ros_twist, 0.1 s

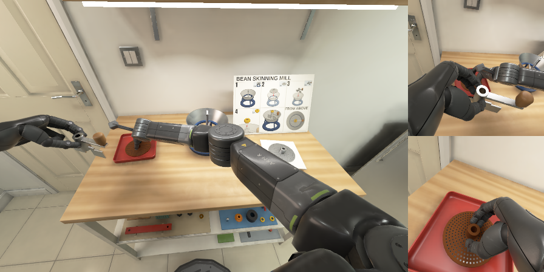R 667 97 28, 11 39 -92, 97 -23 2, 30, tips 15 25 124, 24 70 125, 6 70 125, -10 42 60, -22 39 54. L 474 194 261, -7 -70 -71, -100 9 0, 17, tips 16 -31 124, 24 -64 125, 7 -63 124, -11 -43 56, -22 -42 51. Base. Head -20 41. Camera 85 -26 550, 69 -26 -68, -34 -94 1

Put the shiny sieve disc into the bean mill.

right_twist: {linear: {x: -0.004, y: -0.022, z: 0.042}, angular: {x: 0.00, y: 0.00, z: 0.00}}
right_gripper: {position: 0.040}
right_thumb: {thumb_x: 0.000, thumb_y: -0.012, thumb_z: 0.000}
right_index: {index_x: 0.000, index_y: 0.015, index_z: 0.000}
right_middle: {middle_x: 0.000, middle_y: 0.012, middle_z: 0.000}
right_ring: {ring_x: 0.000, ring_y: -0.004, ring_z: 0.026}
right_little: {little_x: 0.000, little_y: 0.005, little_z: 0.011}
left_twist: {linear: {x: 0.000, y: 0.000, z: 0.000}, angular: {x: 0.00, y: 0.00, z: 0.00}}
left_gripper: {position: 0.002}
left_thumb: {thumb_x: 0.000, thumb_y: 0.000, thumb_z: 0.000}
left_index: {index_x: 0.000, index_y: 0.000, index_z: 0.000}
left_middle: {middle_x: 0.000, middle_y: 0.000, middle_z: 0.000}
left_ring: {ring_x: 0.000, ring_y: 0.000, ring_z: 0.000}
left_little: {little_x: 0.000, little_y: 0.000, little_z: 0.000}
cmd_vel: {linear: {x: 0.000, y: 0.000}, angular: {z: 0.00}}
head: {pan: 0.00, tilt: 0.00}
